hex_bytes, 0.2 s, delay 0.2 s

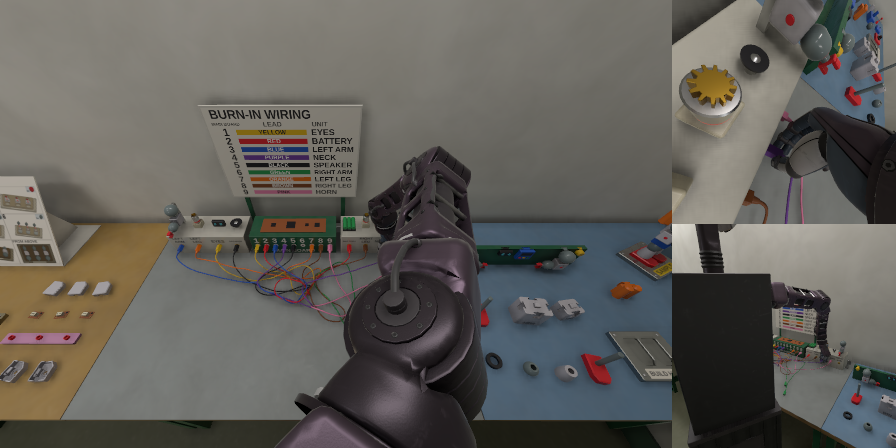R 155 663 505, -36 93 0, 91 35 -21, 7, tips 12 29 104, 20 48 105, 6 49 105, -9 36 47, -18 35 43. Base. Head -60 46. Camera 714, 0 72 69, 100 0 0

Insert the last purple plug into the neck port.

82B7F37FF800800800FFF80D80C7F8800800800800800800800800800800800800800800800800800
